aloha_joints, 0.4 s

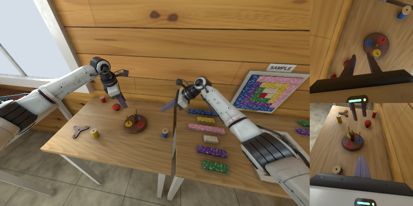R joints 64 4 -44 48 -104 77 -58, 615 55 113, 5 66 -75, 100 -7 0, 0. L joints 70 46 -60 82 -108 88 -27, 596 291 140, 25 -10 -96, -83 -54 -16, 44. Torso joints 370. Base. Camera 153 16 549, 75 15 -64, 19 -98 0
[1.230, 0.796, -1.052, 1.426, -1.889, 1.528, -0.477, 0.34, 1.116, 0.065, -0.774, 0.839, -1.818, 1.340, -1.014, 0.00, 0.370, 0.000, 0.000, 0.000]

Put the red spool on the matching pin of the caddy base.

[1.198, 0.888, -0.983, 1.354, -1.912, 1.393, -0.368, 0.37, 1.148, 0.063, -0.778, 0.803, -1.818, 1.359, -1.023, 0.00, 0.370, 0.000, 0.000, 0.000]
